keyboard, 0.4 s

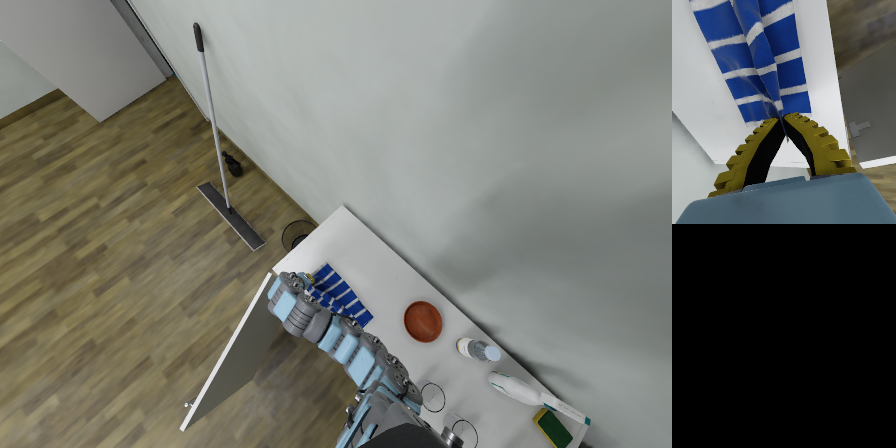R -108 957 126, 23 95 21, -72 31 -62, 0. Base. Head -25 69. Camera 1844, 0 93 36, 100 0 0

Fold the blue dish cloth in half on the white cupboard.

> a4 f3 s1 i1 l2
